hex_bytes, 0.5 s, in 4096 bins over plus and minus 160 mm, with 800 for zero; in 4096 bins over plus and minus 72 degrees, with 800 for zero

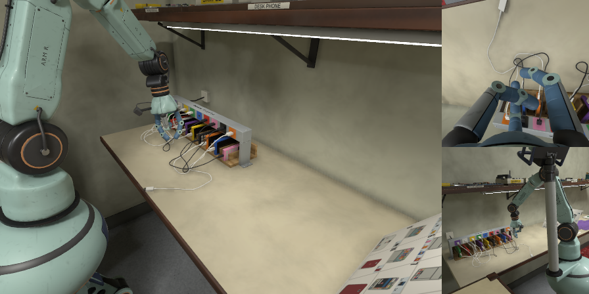R -177 381 809, 15 98 -12, -2 12 99, 27, tips 0 29 103, 15 9 147, -15 9 147. Base. Camera 536, 0 46 89, 100 -1 0

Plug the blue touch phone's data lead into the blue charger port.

8DA5F29A78DC99CB53CFF800800800800800800800800800800800800
